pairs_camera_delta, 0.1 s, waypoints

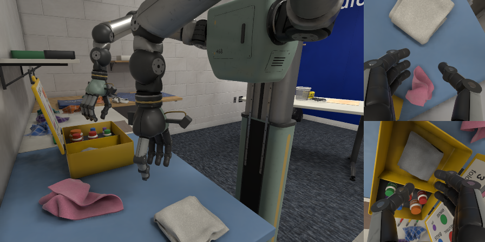R -342 -21 832, -13 97 18, -47 10 -88, 36, tips 0 -28 145, 23 26 147, 0 26 147, -23 26 147. L -72 108 499, 0 96 27, -29 26 -92, 51, tips 0 35 145, 23 -34 147, 0 -33 147, -23 -34 147. Base. Camera 412, 1 -96 -28

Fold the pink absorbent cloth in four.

R: position x=+15 y=-17 z=+1 rotation rx=+2.6 ry=-14.4 rz=-5.7 grip=+1 thumb thumb_x=+0 thumb_y=-1 thumb_z=+0 index index_x=+0 index_y=+0 index_z=+0 middle middle_x=+0 middle_y=+0 middle_z=+0 ring ring_x=+0 ring_y=+0 ring_z=+0 | L: position x=-24 y=+7 z=+14 rotation rx=+0.0 ry=+13.1 rz=+3.5 grip=+1 thumb thumb_x=+0 thumb_y=+0 thumb_z=+0 index index_x=+0 index_y=+0 index_z=+0 middle middle_x=+0 middle_y=+0 middle_z=+0 ring ring_x=+0 ring_y=+0 ring_z=+0 | base forward=+0 left=+0 turn_left=+0.0
